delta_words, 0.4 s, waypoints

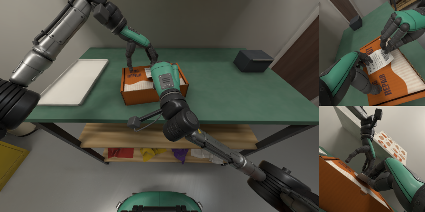R -9 222 330, -9 53 85, -20 -84 50, 0, tips 16 41 123, 21 51 125, 5 52 125, -12 46 120, -27 49 110. L -69 227 396, -1 100 -8, -97 -3 -25, 74, tips 15 -2 124, 21 -91 125, 4 -92 125, -13 -92 122, -27 -91 108. Base. Head 0 33. Camera 1146, 0 77 64, 100 0 0

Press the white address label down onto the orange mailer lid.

R left 1 tipaway 0t501512495i499491496m500496498r500499500l500500500 L down 16 tipaway 0 open 1t500500500i500500500m500500500r500500500l499497499 B500500500
